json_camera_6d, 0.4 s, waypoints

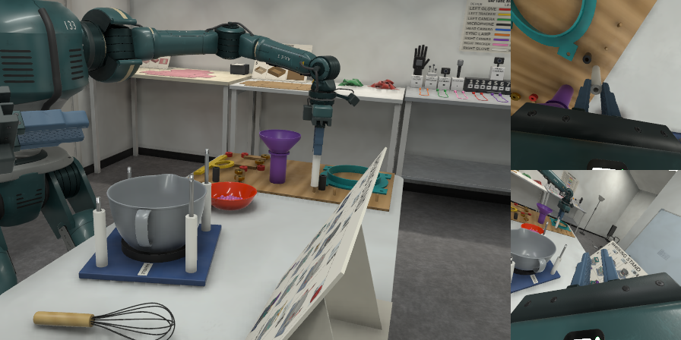R -221 -53 589, 79 -14 60, 47 -49 -73, 20. L 163 -55 1262, -5 96 29, -4 29 -96, 18. Base. Camera 439, 4 -96 -29
{"right": {"position": [-0.221, -0.053, 0.589], "rotation": [-0.398, -0.859, 0.324, 0.471, -0.494, -0.731], "gripper": 0.020}, "left": {"position": [0.163, -0.055, 1.262], "rotation": [0.998, 0.061, -0.028, -0.045, 0.289, -0.956], "gripper": 0.018}, "base": [0.000, 0.000, 0.000]}

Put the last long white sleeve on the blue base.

{"right": {"position": [-0.222, -0.053, 0.589], "rotation": [-0.397, -0.859, 0.324, 0.471, -0.494, -0.731], "gripper": 0.020}, "left": {"position": [0.130, -0.135, 1.213], "rotation": [0.984, 0.093, -0.153, -0.173, 0.276, -0.946], "gripper": 0.000}, "base": [0.000, 0.000, 0.000]}
